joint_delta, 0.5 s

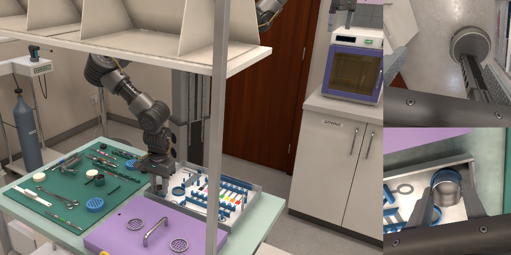R joints 74 64 -109 96 -57 -10 6, 415 -483 35, 0 0 -100, -91 -42 0, 38. L joints -11 140 26 114 -72 46 139, 400 411 511, 0 0 -100, 0 -100 0, 110. Torso joints 928. Base. Camera 1314 -957 760, -75 50 -43, 55 83 1

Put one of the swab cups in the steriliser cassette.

R497499500497503499498515 B500500500
